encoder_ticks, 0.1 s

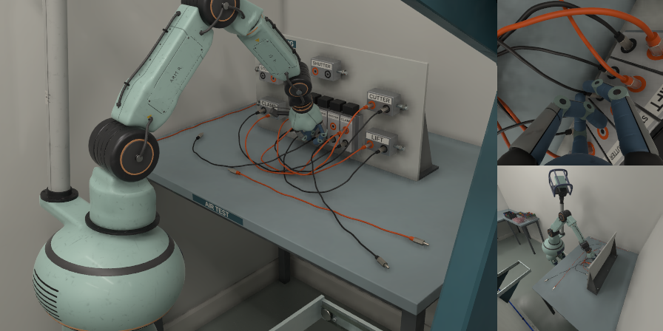R joints 3 28 102 43 20 -40, 588 22 63, 44 20 -88, 90 -7 43, 21, tips 0 28 102, 13 6 146, -12 7 146. Torso joints 249. Base. Camera -644 -1115 778, 59 68 -43, 74 -67 -4
2086,2366,3208,2535,2279,1596,21,0,28,102,13,6,146,-12,7,146,249,0,0,2048

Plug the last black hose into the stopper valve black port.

2086,2367,3208,2536,2278,1595,32,0,28,100,19,13,147,-18,12,147,249,0,0,2048
